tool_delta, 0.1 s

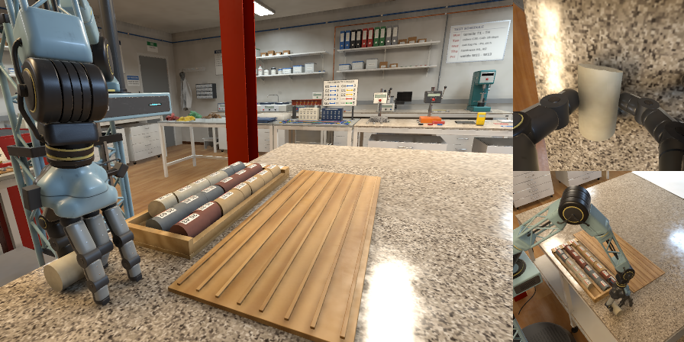R -313 263 427, -19 98 9, 88 21 -42, 41, tips 0 -33 175, 30 98 175, 0 31 178, -30 96 176. Base. Camera 301, -1 27 96, 100 3 0

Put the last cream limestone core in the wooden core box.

R500500501502500500501t500499500i500501500m500501500r500500499 B500500500
